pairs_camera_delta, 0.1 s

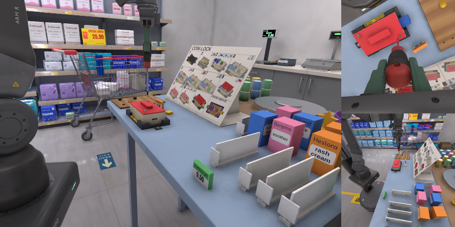R -85 -236 706, -3 94 33, -12 -33 94, 31. Base. Camera 266, 3 -94 -33

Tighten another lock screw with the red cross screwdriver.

position x=+1 y=+1 z=-11 rotation rx=+0.4 ry=-16.6 rz=-5.8 grip=-31 | base forward=+0 left=+0 turn_left=+0.0
